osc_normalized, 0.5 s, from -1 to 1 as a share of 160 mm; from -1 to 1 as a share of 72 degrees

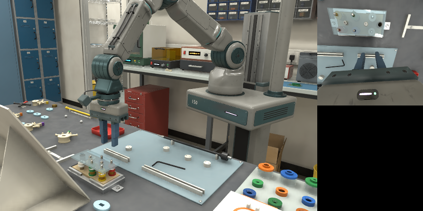R 625 48 70, 1 0 -100, 41 -91 1, 30. Camera 922 724 385, -56 -79 -27, -82 57 2

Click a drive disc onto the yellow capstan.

[-0.400, -0.196, -0.079, 0.003, 0.003, -0.278, 0.45]
